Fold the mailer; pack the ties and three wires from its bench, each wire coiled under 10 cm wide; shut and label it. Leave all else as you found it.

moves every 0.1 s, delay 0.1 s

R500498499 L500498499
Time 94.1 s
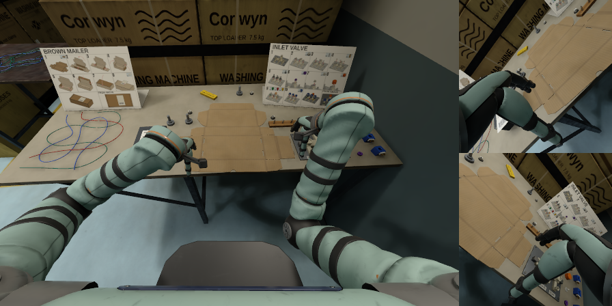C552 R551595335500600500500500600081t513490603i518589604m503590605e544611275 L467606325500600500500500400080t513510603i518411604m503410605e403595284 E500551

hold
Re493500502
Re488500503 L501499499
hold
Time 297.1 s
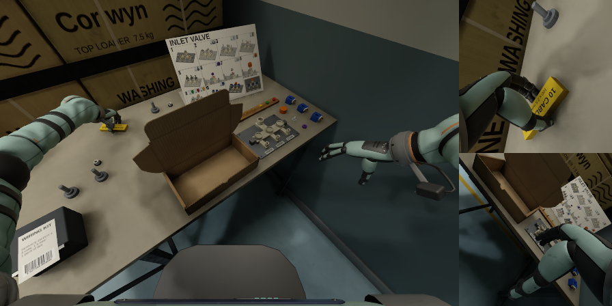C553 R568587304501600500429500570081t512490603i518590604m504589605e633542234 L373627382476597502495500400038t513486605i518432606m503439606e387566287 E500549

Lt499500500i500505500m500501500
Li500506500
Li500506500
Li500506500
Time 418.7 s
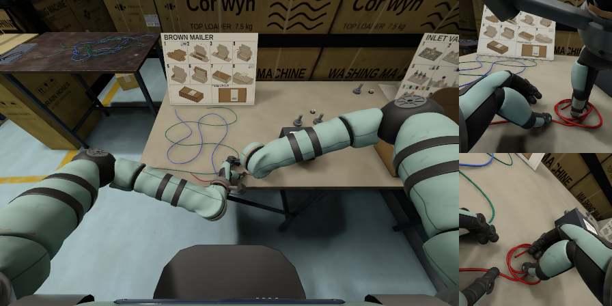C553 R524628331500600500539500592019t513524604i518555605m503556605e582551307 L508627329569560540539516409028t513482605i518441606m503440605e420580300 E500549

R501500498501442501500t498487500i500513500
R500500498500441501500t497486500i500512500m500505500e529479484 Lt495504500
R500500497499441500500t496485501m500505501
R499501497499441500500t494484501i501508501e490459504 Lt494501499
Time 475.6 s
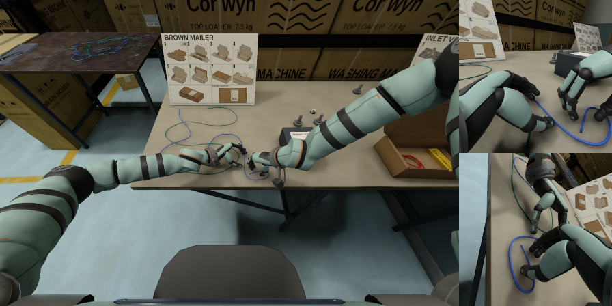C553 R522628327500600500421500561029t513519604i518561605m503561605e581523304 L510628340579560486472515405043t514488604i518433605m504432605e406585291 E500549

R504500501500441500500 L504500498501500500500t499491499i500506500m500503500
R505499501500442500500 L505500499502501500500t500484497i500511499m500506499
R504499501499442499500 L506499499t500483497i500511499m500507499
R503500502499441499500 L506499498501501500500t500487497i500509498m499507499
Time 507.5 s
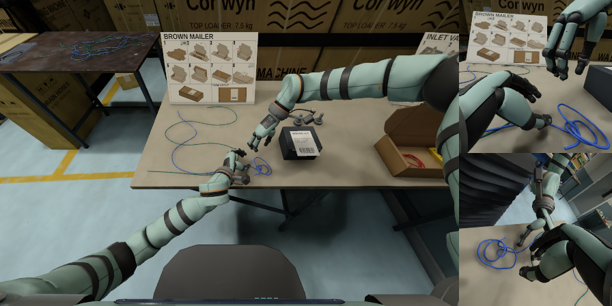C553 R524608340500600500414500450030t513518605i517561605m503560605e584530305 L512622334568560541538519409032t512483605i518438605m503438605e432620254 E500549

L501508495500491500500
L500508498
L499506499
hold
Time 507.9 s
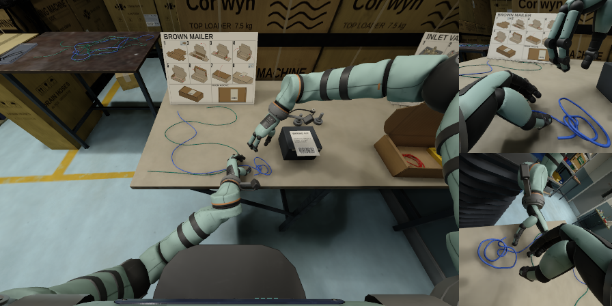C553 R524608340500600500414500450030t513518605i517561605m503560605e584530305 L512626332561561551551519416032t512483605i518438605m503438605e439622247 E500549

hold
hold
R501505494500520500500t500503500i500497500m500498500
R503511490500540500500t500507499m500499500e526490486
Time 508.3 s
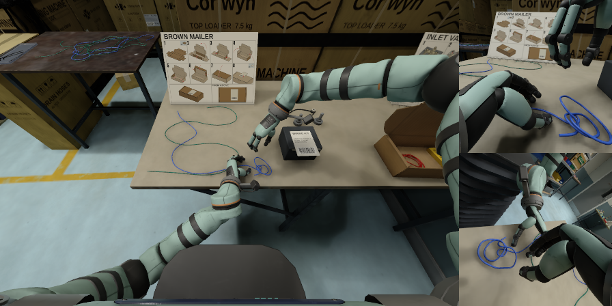C553 R524609339500600500412500453030t513518605i517561605m503560605e584530305 L512627332561561551551519416032t513483605i518438605m503438605e439622247 E500549

R504511488501546500500t500503500i500498500m500499500e521483485 Le500500501
R503511488501547500500t500506499i500497499m500499500e509478489 Lt499500500
R502511487500547501500t500499500i500499500e489470496
R501511488500547501500
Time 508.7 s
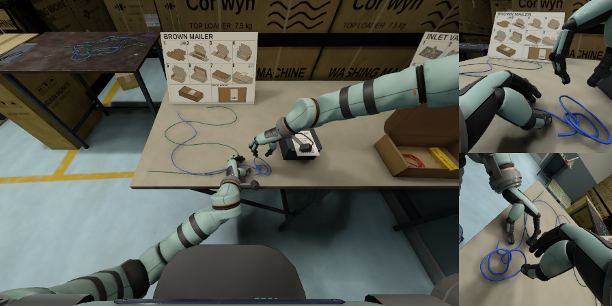C553 R525615335501600500402501521022t513523604i517557605m503559605e591523300 L512626332561561551550519416032t513483604i518438605m503438605e439622247 E500549

R501508491500548501500
R502506495501544500500e465483506
R503511497501527498500e485504507
R503517498501510498500e500519508
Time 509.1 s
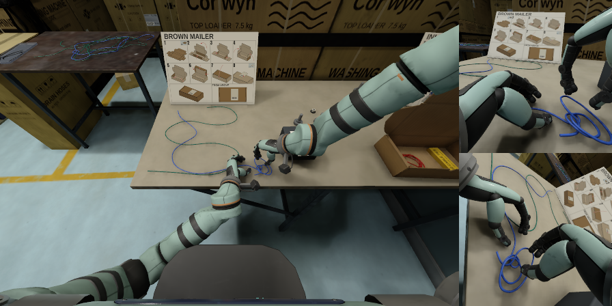C553 R527619332499600500435500576023t513522604i517557605m503558605e578511301 L512626332561561551551519416032t513483605i518438605m503438605e440622247 E500549

R501519499e508523507
R500518499500496500500t500496500i500504500m500503500e511524505
R499511500500476500500t500491500i500509500m500508500
R498502500500454501500t500491500i500509500m500508500
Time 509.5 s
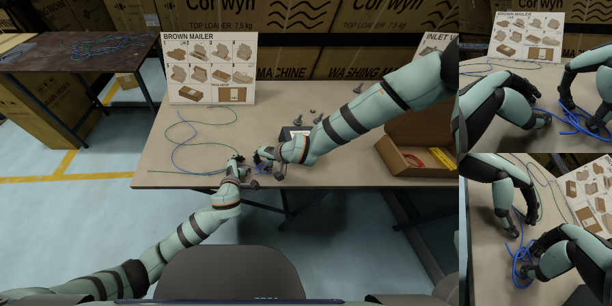C553 R527627332500600500433500574027t513520604i517559605m503559605e579520304 L512626332561561551551519416031t513482604i518438605m503438605e439622247 E500549

R500500500500443500500t500493500i500508500 Lt499501500
R503500501500441499500t500495500i501506500
R503500502500442499500t500496500i501504500
R502500502500442500500t499496500
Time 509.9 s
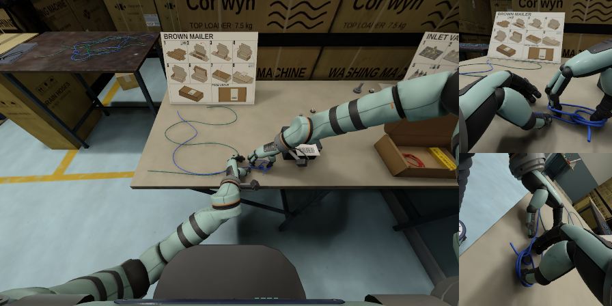C553 R527627333500600501400500500041t513513604i517567605m503566605e590531302 L512626332561561551551519416032t513483604i518438605m503438605e439622247 E500549

R501500501499442500500
R500500501499442499500
R500500500500442498500i502499501m500501501
R500500500500441498500 Lt497495500
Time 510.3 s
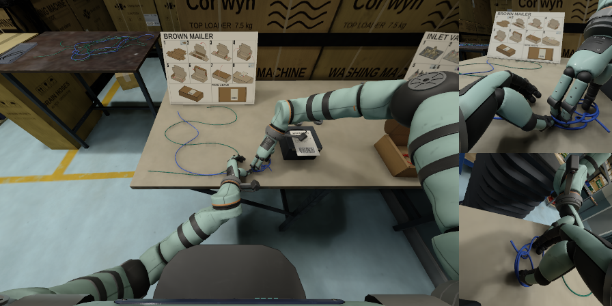C553 R527627334499600501436500423044t513511604i516570605m503566605e580540308 L513626332561561551551519416038t515489605i518438605m503438605e439622247 E500549

R500500500500441498500i502498501m501501501 Lt497493499
R501500501500441498500i503498500 Lt496492499
R502500501500441498500e453494501 Lt495493499
R501500500501441498500
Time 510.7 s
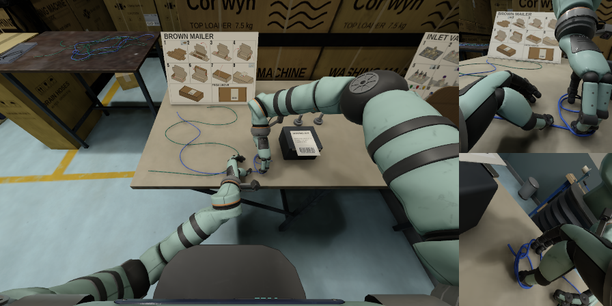C553 R527627334499600500518500402043t513510604i518567606m504566605e560542312 L512626332561561551551519416032t513483604i518438605m503438605e440622247 E500549

R500500500501441499500t499500501 Lt499499500
R501500500501441499500m499502500
R501499500501441499500
R501499500500441499500t500501500 Lt499501500
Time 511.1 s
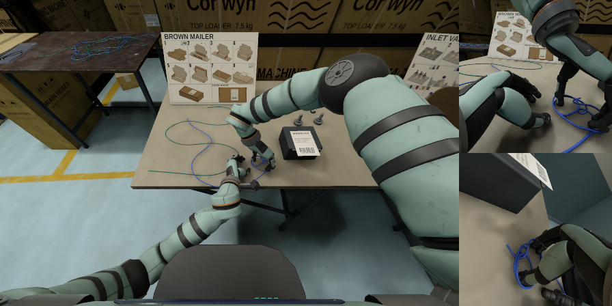C553 R527627335499600500588501452043t512510605i519566605m504566605e547535311 L512626332561560551551519416030t512481604i518438605m503438605e440622247 E500549

R501499500500442499500i500501500 Lt500502500
R500499499500442499500i499500500
R500499498500442499500e501480495 Lt500503500
R501500498500442500500t498500499e517487499
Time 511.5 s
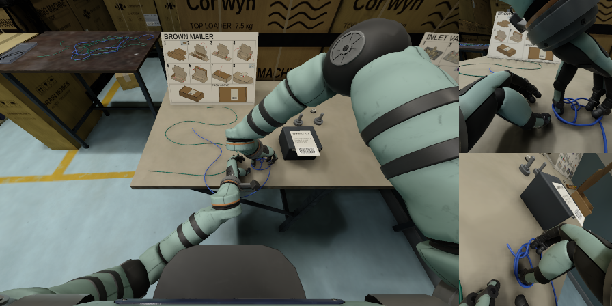C553 R527627335500600500593500537042t514512605i519567605m503567605e543524308 L512626332561561551551519416030t513481604i518438605m503438605e439622247 E500549

R500500498500442500500e523489500
R500499498500446500500m501500500 Lt499502500
R500499498500466500500t499500500
R500499498500488500500 Lt500501500
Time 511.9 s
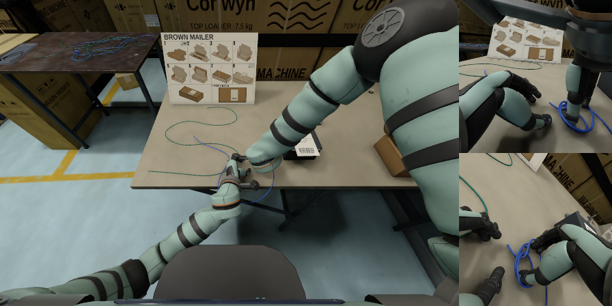C553 R527628335500600500538500592042t512512604i518567605m504567605e550518307 L512627332561561551551519416032t512483604i518438605m503438605e439622247 E500549

hold
Rm499500500
R500499500500504500500t500503500i500497500m499497500
R501499500501521501500t501506500i500496500m500498500 Lt499500501
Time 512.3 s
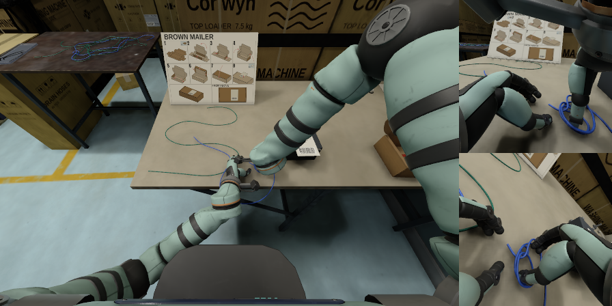C553 R527627334500600500535500594042t512512604i518567605m504567605e551518307 L512627332561561551551519416033t513484604i518438605m503438605e439622247 E500549

R501498500501540500500t502517497i499489498m500495499
R499496499500547500500t503527493i499482496m500491498
R499494499500546500500t503528491i499481495m500489497 Lt499500500
R500491499500539500500t502520493i500486496m500489498
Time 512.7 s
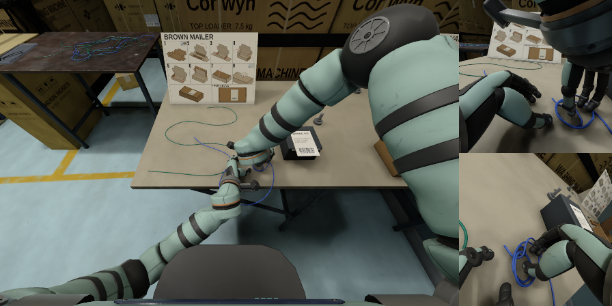C553 R527627335500600500580500560011t514532601i517552603m503560604e547521308 L512627332561561551551519416032t513483605i518438605m503438605e439622247 E500549

R500486499500532500500t498483505i501509503m500501502
R500478499500524500500
R500473499500521500500
R498477501500530500500
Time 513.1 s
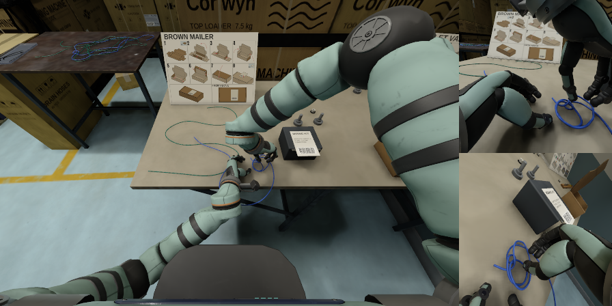C553 R527620335500600500598500519019t513525604i518556605m503557605e547521308 L512627332561561551551519416032t513483605i518438605m503438605e439622247 E500549

R495485504500542500500
R494489505500547500500t500499500 Lt498500499
R494489505500548500500
R494488504500549500500
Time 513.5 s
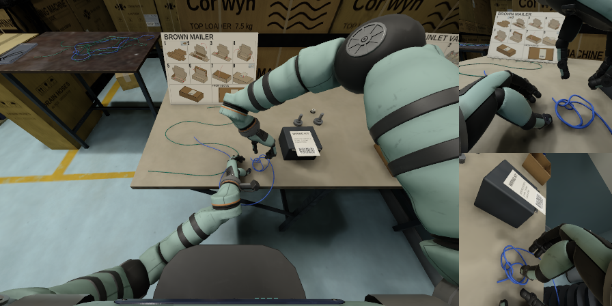C553 R525613336500600500590500457026t513520604i518558605m503558605e547523308 L512627332561561551551519416032t513483604i518438605m503438605e439622247 E500549

R495488503500548500500
R496490503500548500500
R497493502500548500500
R499496500501548500500
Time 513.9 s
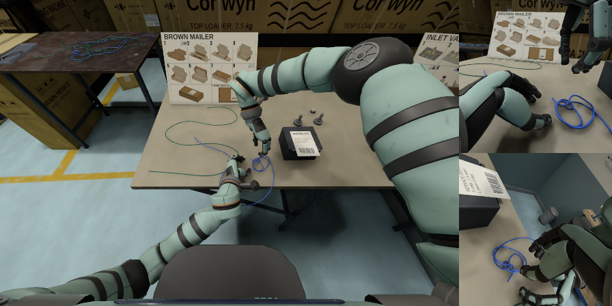C553 R523609338501600500537500407026t513520604i518558605m503558605e550530310 L512627332561561551551519416032t512483604i518438605m503438605e439622247 E500549

R501498499501548501500
R501499499501548501500 Lt499500501
R501499499500545501500
R500499498500528501500 Lt499501501
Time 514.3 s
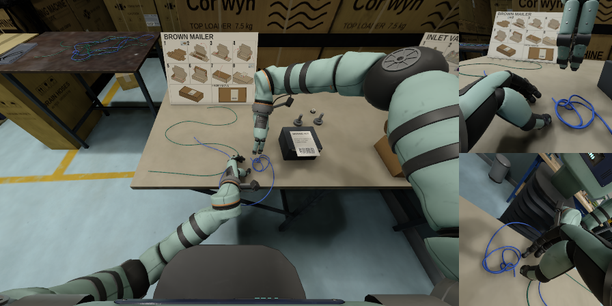C553 R522608339501600500466500406026t513520604i518558605m503558605e564533310 L512627332561561551551519416031t512482604i518438605m503438605e439622247 E500549

R500499498500510501500
hold
Lt499502500
Lt499502500
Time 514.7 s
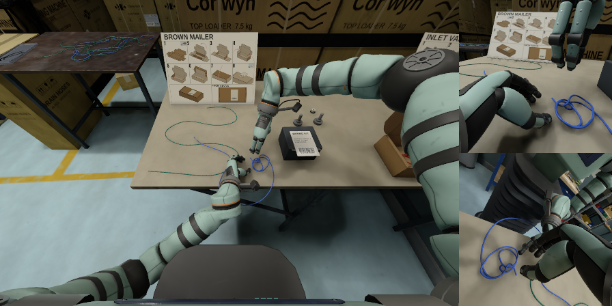C553 R522608339500600499450499413026t513520604i518558605m503558605e571533309 L512627332561561551551519416031t513482605i518438605m503438605e439622247 E500549

hold
R502503497501503500500t500501500 L500496499
R505510495501508500500 L500491499
R507515493500511500500 L498486498
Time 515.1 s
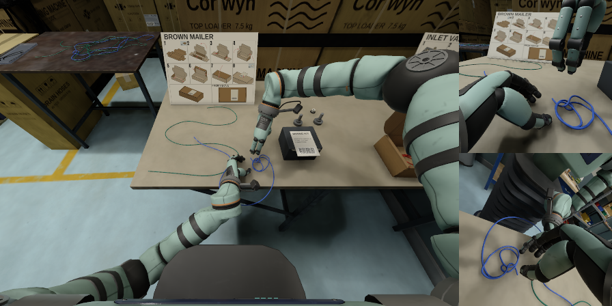C553 R523610338500600500447500415025t513520604i518558605m503558605e572533309 L512626332561561551550519416032t512483605i518438605m503438605e439622247 E500549

R509517492500512500500 L494482495t501500500
R507515493500512500500 L491483494
R505511494500512500500 L490486494t501499500
R503511496500509500500 L492491495
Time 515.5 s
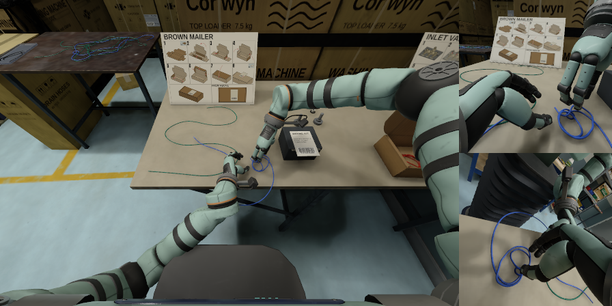C553 R526617336500600500433500426025t513521604i518558605m503558605e579536308 L509619330561561551550519416033t513484605i518438605m503438605e439622246 E500549

R501515498 L496496497
R500518499
R500520499
R500514499501510500500t500494500i500506500m500506500 L499499499
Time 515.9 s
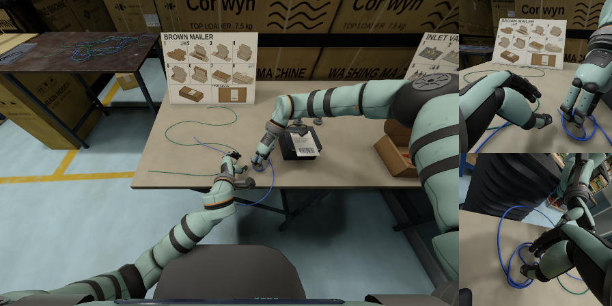C553 R527625335500600499428500430025t513521604i518558605m503558605e581541307 L508618330561561551551519416032t513483605i518438605m503438605e438623245 E500549

R499506498501528500500t500492500i500508500m500507500
R500500498501540500500m500507500
R500500497500544500500t500494500i499507500m500506500
R500500498500545500500t500498500m500505500e518484490
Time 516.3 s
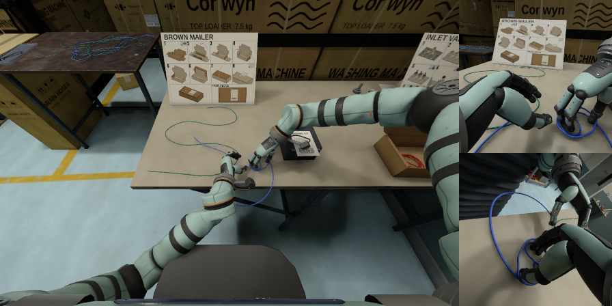C553 R527627335501600500406501467037t513514604i518563605m504564605e588542305 L508618330561561551550519416032t513483605i518438605m503438605e438623245 E500549

R499500499501545501500i499505501m500504501
R498500499500544501500
R497500498500544500500i500503501
R498500498500544500500m500500501
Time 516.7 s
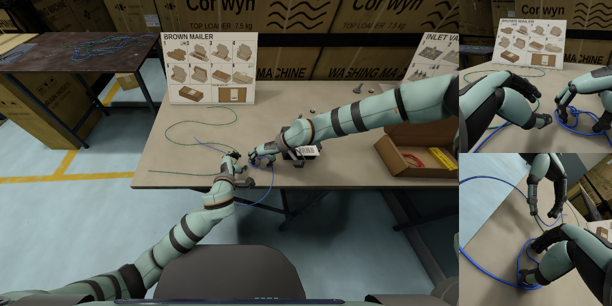C553 R526627335499600499406499533042t513513604i517567605m504568605e591531302 L508618330561561551551520416032t513483605i518438605m503438605e438623245 E500549

R500499500500545500500e460474508
R501499501500545499500e472489506
R502500499501544498500t500504500i500498500m499499500e486501505
R502500498500544498500t500508499i500495499m500498499e495513505 Le499500503
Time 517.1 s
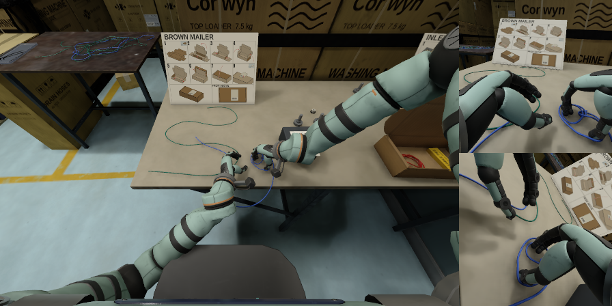C553 R527627335498600500447499585043t513513604i518568606m504568606e577520305 L508618330561561551551519416032t513483605i518438605m503438605e438623245 E500549

R502500498500545499500t501512499i500492499m500496499e501523506
R500500499500545499500t501509499e500529507
R500499499500544499500t500504500m500497500e495528507
R499499498500534499500m500497500
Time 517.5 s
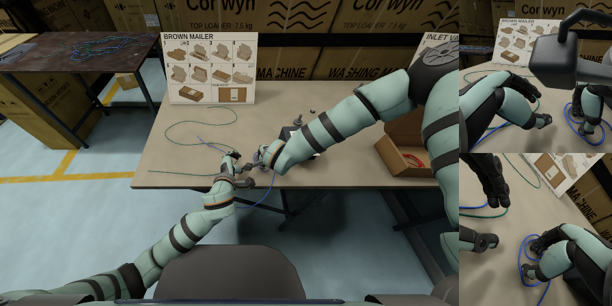C553 R527627335499600500512500599027t513523603i518561605m504564605e576529307 L508618330561561551551519416032t513483605i518438605m503438605e437623245 E500549

R498499498500516499500t500498500
hold
R500499498
R500499499500500500500t500498501i500501501
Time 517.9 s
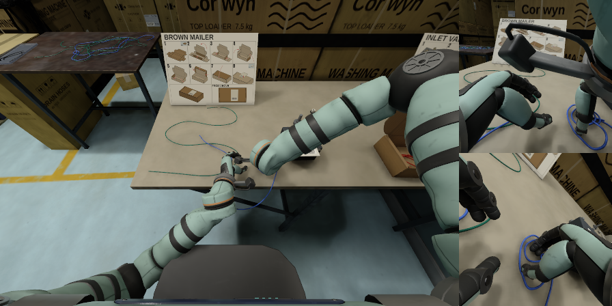C553 R527628335500600500534500594026t513522603i518560605m504562605e573533309 L508618330561561551551519416032t513483605i518438605m503438605e438623245 E500549

R500499499 L486497489t500499500i500501500m500501501
Rt500498501 L460495470e464503471
Rt500499500i500501500 L451492466500503503500e451499473
L463490478499509509500m500501500e455493494
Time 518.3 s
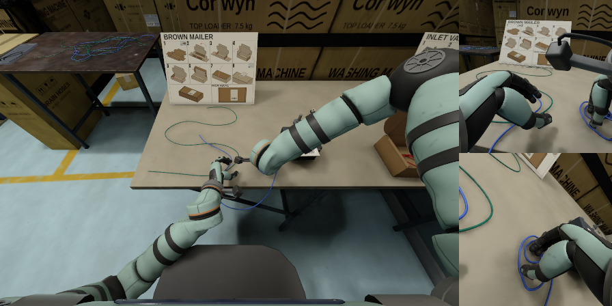C553 R527627335500600500534500594027t513521604i518560605m504561605e573532309 L497617322561561550550520416031t513482605i518439605m503439606e430623239 E500549

L475490491497514515500e462489515
L480490498496516517500e465486525
L481490502496517517500e465482531
L481489505496519518500
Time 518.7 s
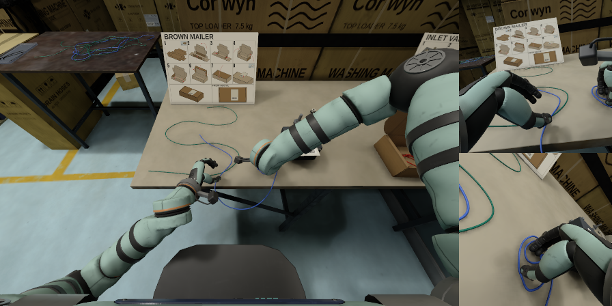C553 R527627335500600500534500594028t513520604i518560605m504561605e573533309 L486614318555576535526524407030t513482605i518439605m503439606e413619242 E500549

L481490508496519519500
L481490512496519520500
L483491514496519519500
L485491513496518517500
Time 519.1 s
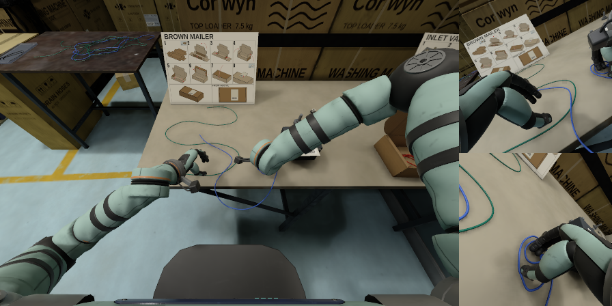C553 R527627335500600500534500594028t513520604i518560605m504561605e573533309 L477611322538591517492521403030t513482605i518439605m503439606e398607258 E500549

L485492512497517517500
L486492512497517517500
L486492512496517517500
L485492513496517518500
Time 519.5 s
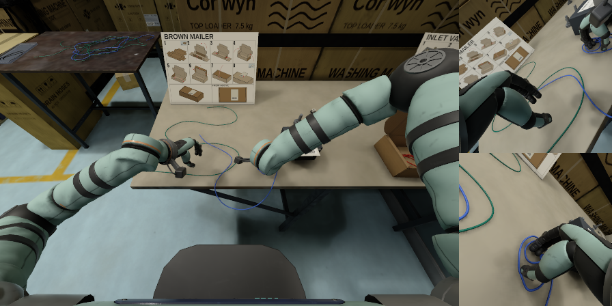C553 R527627334500600500534500594028t513520604i518560605m504561605e573533309 L470608327516599505462511408030t513482605i518439605m503439606e390592271 E500549

L488494510497514514500
L494496504498507507500
hold
hold
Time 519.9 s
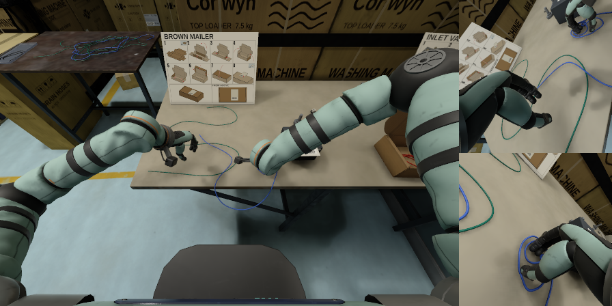C553 R527627334500600500534500594028t513520604i518560605m504561605e573532309 L465607330500600500447500415030t513482605i518439605m503439606e388582279 E500549

hold
hold
hold
L502499499
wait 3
